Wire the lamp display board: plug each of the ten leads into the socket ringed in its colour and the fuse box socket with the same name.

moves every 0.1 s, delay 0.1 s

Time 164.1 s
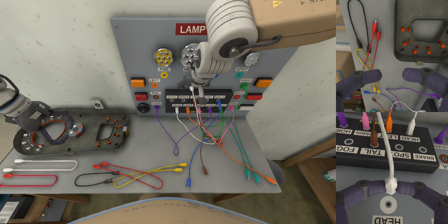C550 R521583353498581558400501495009t500486630i500511630e572506299 L411599308530595503488500599026t500522630i500479630e362524260 E500550

hold
R502499499
hold
hold
R500497503501501501500
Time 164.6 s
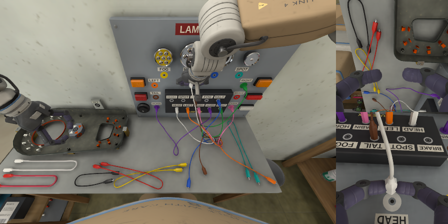C550 R521583356500580560400500500009t500486630i500511630e568506299 L411599308530595503488500599026t500522630i500479630e362524260 E500550

R499495508503502501500
R499494510503502500500
R499494510503501500500
R500496508502501500500
R501498506
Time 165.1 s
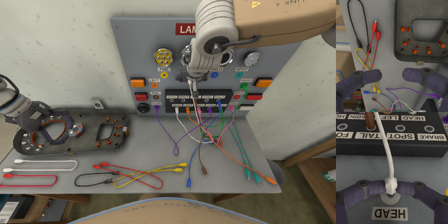C550 R520581361501578563400500502009t500486630i500511630e566506299 L411599308530595503488500599026t500522630i500479630e362524260 E500550

R502499505
R502498505
R501498503
hold
R501498500
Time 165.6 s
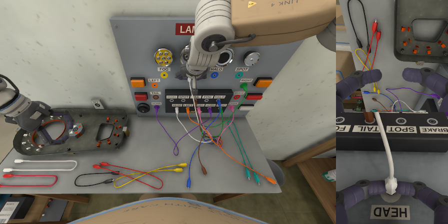C550 R520581364502578563400500503009t500486630i500511630e565507299 L411599308530595503488500599026t500522630i500479630e362524260 E500550

R501498501
R501498502
R501498503
R501497505
R502497508t500518486i500475483
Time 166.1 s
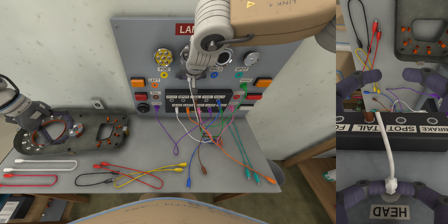C550 R520581365501578563400500503008t500486630i500511630e565508300 L411599308530595503488500599026t500522630i500479630e362524261 E500550

R502497508
R502497509
R501497510
R501496511
Rt500518487i500474480
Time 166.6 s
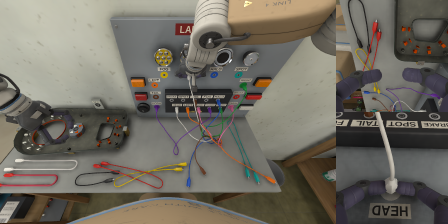C550 R520581367502578562400500502009t500486629i500511630e564508301 L411599309530595504488500599026t500522630i500479630e362524262 E500550

hold
hold
R501497505
R501498501
R501498498
R501499496
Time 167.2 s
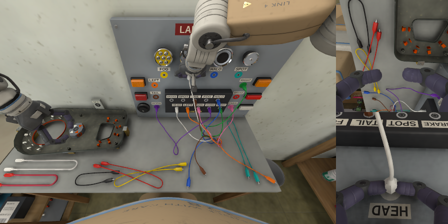C550 R520581367502577563400500502009t500486629i500511629e564509301 L411599309530595503488500599026t500522630i500479630e362524262 E500550

R501499496499500500500
hold
hold
hold
Rt500514491i500479486
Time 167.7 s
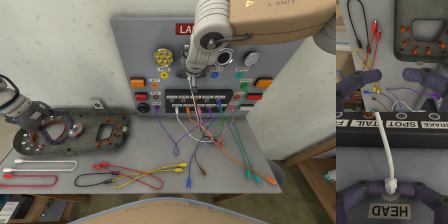C550 R520581366502578563400500502008t500486630i500511629e565508299 L411599308530595503488500599026t500522630i500479630e362524260 E500550

R501498498t500505497i500492496
R501498499t500499500i500501500
Rt500497500i500503500
Rt500495499i500505500
R501498498t500496499i500507500
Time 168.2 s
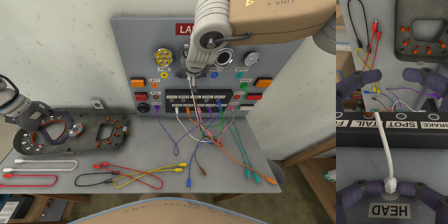C550 R520580366502578563400500502013t500483630i500513630e564508300 L411599308530595503488500599026t500522630i500479630e362524260 E500550

R501494494t500498500i500505501
R502489490
R504485484499498500500t500501501
R507484477496494499500t500498500i500503500e514485493
R516489469492486498500t500498500e531485492
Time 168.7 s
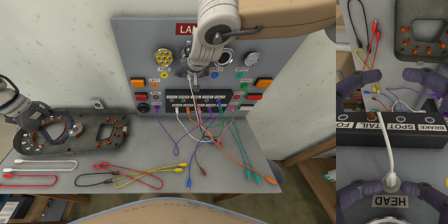C550 R521576361500579562400500500021t500480630i500518630e566505298 L411599308530595503488500599026t500522630i500479630e362524260 E500550

R524497463488479496500e545490491
R533505461487474495500e553497490
R536510463487473495500
R538514465489472494500
R540516465490472494500
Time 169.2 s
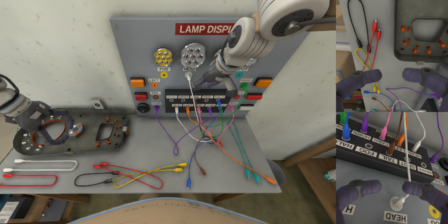C550 R534578343486589543408504462026t500478630i500521630e588501293 L411599308530595503488500599026t500522630i500479630e362524260 E500550

R542517466492472495500
R544518466493472495500
R545519468495473496500
R545518469495474497500e539515474
R547518469496474497500
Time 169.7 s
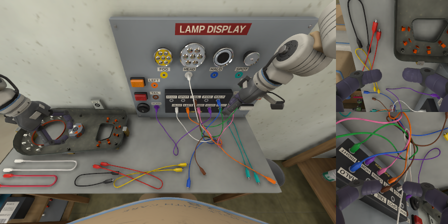C550 R555587326478594524437505423026t500478630i500521630e613508283 L411599308530595503488500599026t500522630i500479630e362524260 E500550

R547518469497473498500
R548519469497474499500
R547517471497475500500
R540514476498480501500
R530510481498484501500
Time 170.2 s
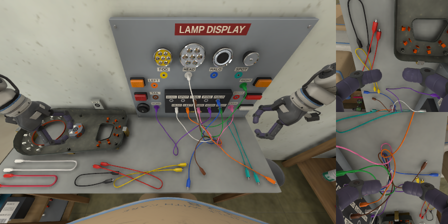C550 R578597311471595508477501403026t500478630i500521630e631519266 L411599308530595503488500599026t500522630i500479630e362524261 E500550

R516505489499491500500
hold
hold
hold
hold
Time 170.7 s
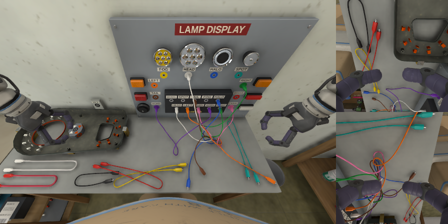C550 R584599308470595504487500401026t500478630i500521630e634523260 L411599308530595503488500599026t500522630i500479630e362524261 E500550

hold
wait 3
B500498499
R500499500 B498491496
B496481493
B494471489
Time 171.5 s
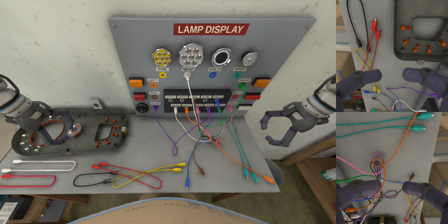C550 R584599308471596504487500401026t500478630i500521630e635522261 L411600308530595503488500599026t500522630i500479630e362524260 E500550

B493462485
R503499498 B491454482
B489446479
B488441477
B487440476
